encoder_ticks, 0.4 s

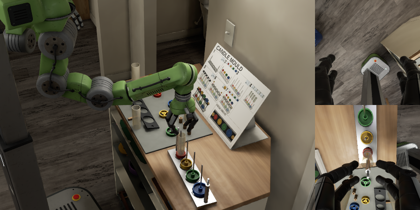R joints 32 -14 70 55 124 144 -72, 439 -413 161, 1 1 -100, -96 28 -1, 34, tips 18 -25 147, 18 25 146, -18 25 146, -18 -26 146. L joints 45 -21 94 44 106 163 -171, 363 479 249, 0 0 -100, 61 -79 0, 126, tips 18 74 147, 18 -74 147, -18 -74 147, -18 74 147. Torso joints 836. Base. Camera -302 -1359 1200, 44 66 -61, 83 -55 0
2410,1888,2848,2675,3458,3691,1224,34,18,-25,147,18,25,146,-18,25,146,-18,-26,146,2559,1810,3120,2553,3258,3905,104,126,18,74,147,18,-74,147,-18,-74,147,-18,74,147,836,0,0,2048

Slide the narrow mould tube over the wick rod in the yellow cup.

2260,1857,2863,2713,3412,3739,1332,34,18,-26,146,18,25,146,-18,25,146,-18,-26,146,2559,1810,3120,2553,3258,3905,104,126,18,74,147,18,-74,147,-18,-74,147,-18,74,147,836,0,0,2048
